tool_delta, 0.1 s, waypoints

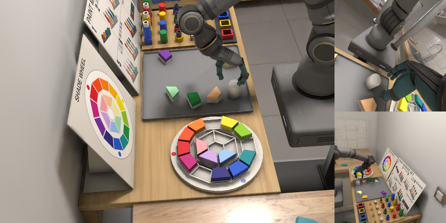R 114 779 821, 0 100 -1, 95 0 -33, 40, tips 13 13 105, 18 65 106, 3 66 106. Base. Camera 865, -6 74 67, 100 8 0

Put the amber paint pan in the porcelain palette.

R593455501501500568501t500500500i500500500m500500500 B501500500
